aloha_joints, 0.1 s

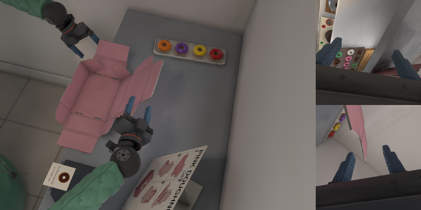R joints 55 29 -67 87 140 -34 133, 844 100 988, 9 99 -7, -82 12 56, 56. L joints -18 52 2 124 38 -58 119, 600 469 808, 61 -9 -79, 79 5 61, 101. Torso joints 733. Base. Camera 879 -498 1889, 2 56 -83, 99 8 8
[-0.317, 0.915, 0.035, 2.159, 0.662, -1.018, 2.080, 0.92, 0.954, 0.509, -1.168, 1.515, 2.443, -0.598, 2.314, 0.51, 0.733, 0.000, 0.000, 0.000]

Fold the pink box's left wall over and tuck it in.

[-0.317, 0.915, 0.035, 2.159, 0.661, -1.018, 2.079, 0.92, 0.940, 0.505, -1.152, 1.514, 2.442, -0.577, 2.326, 0.51, 0.734, 0.000, 0.000, 0.000]
